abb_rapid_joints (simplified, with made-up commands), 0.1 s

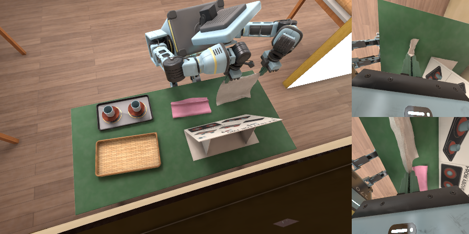R joints 153 8 -85 87 -64 100 0, 456 23 218, 1 0 -100, 99 -14 1, 2. L joints 152 47 -84 102 112 -109 -39, 484 245 218, 0 0 -100, 99 -14 0, 2. Torso joints 250. Base. Camera 864 -495 999, -36 19 -91, 39 92 4
T_ROB_R: MoveAbsJ [153.5,8.4,-84.8,87.0,-63.8,99.8,0.2], v10, fine, tool0;
T_ROB_R: g_MoveTo 2.2;
T_ROB_L: MoveAbsJ [151.6,47.3,-84.4,101.9,112.5,-109.4,-38.8], v10, fine, tool0;
T_ROB_L: g_MoveTo 1.7;
Set_torso [250.1];
Set_base [0.0,0.0,0.0];

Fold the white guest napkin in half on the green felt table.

T_ROB_R: MoveAbsJ [151.6,9.4,-85.3,96.1,-64.4,95.7,7.3], v400, fine, tool0;
T_ROB_R: g_MoveTo 5.6;
T_ROB_L: MoveAbsJ [149.1,52.4,-84.1,112.2,112.4,-106.4,-34.5], v500, fine, tool0;
T_ROB_L: g_MoveTo 0.0;
Set_base [-0.1,-0.2,0.0];
